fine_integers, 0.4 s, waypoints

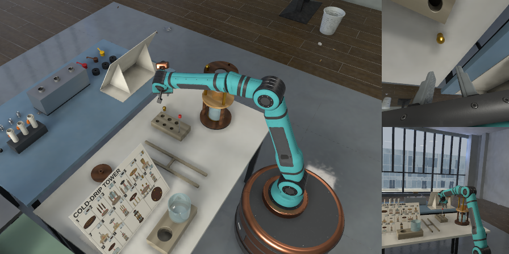R 903 55 136, 30 -37 -88, 77 64 0, 40. Base. Camera 39 1045 1340, 37 -55 -75, -82 -58 2
90295,5539,13561,11401,24251,-2884,3985,0,0,0

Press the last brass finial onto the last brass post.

90177,5516,2175,11464,23944,-3038,3985,-3,-4,0
